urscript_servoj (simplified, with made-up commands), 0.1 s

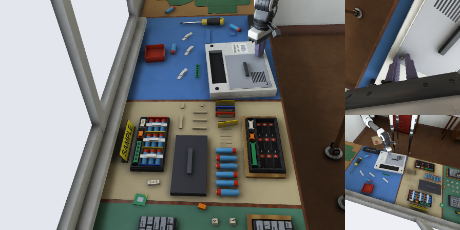R joints 68 83 -101 126 -103 86 105, 619 -24 814, 1 0 -100, 71 71 0, 14. Torso joints 644. Base. Camera 813 1228 1679, 11 -71 -69, -99 -7 -8
servoj([1.1814, 1.4419, -1.7595, 2.2052, -1.7923, 1.4953, 1.8283])
rq_move(224)
set_torso([0.644])
set_base([0.000, 0.000, 0.0000])

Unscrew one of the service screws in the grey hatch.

servoj([1.1875, 1.3954, -1.7366, 2.2042, -1.8155, 1.5445, 2.3948])
set_base([0.000, 0.000, -0.0001])
